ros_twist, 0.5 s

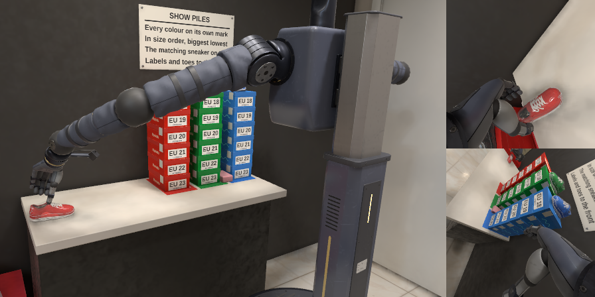R 473 -334 323, 32 -19 -93, 41 91 -5, 96, tips 15 -25 116, 21 118 116, 4 120 117, -12 120 113, -28 115 94. L 527 671 76, 1 28 -96, -100 3 0, 68, tips 15 -5 124, 21 -88 126, 4 -88 125, -13 -89 122, -28 -90 109. Base. Camera -664 855 508, 78 -57 -23, -58 -81 4

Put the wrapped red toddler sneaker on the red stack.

right_twist: {linear: {x: 0.000, y: 0.000, z: 0.000}, angular: {x: 0.00, y: 0.00, z: 0.00}}
right_gripper: {position: 0.096}
right_thumb: {thumb_x: 0.000, thumb_y: 0.000, thumb_z: 0.000}
right_index: {index_x: 0.000, index_y: 0.000, index_z: 0.000}
right_middle: {middle_x: 0.000, middle_y: 0.000, middle_z: 0.000}
right_ring: {ring_x: 0.000, ring_y: 0.000, ring_z: 0.000}
right_little: {little_x: 0.000, little_y: 0.000, little_z: 0.000}
left_twist: {linear: {x: 0.002, y: -0.001, z: -0.090}, angular: {x: 0.00, y: 0.00, z: 0.02}}
left_gripper: {position: 0.060}
left_thumb: {thumb_x: 0.000, thumb_y: -0.010, thumb_z: 0.000}
left_index: {index_x: 0.000, index_y: 0.007, index_z: 0.000}
left_middle: {middle_x: 0.000, middle_y: 0.008, middle_z: 0.000}
left_ring: {ring_x: 0.000, ring_y: 0.008, ring_z: 0.000}
left_little: {little_x: 0.000, little_y: 0.010, little_z: 0.000}
cmd_vel: {linear: {x: 0.000, y: 0.000}, angular: {z: 0.000}}
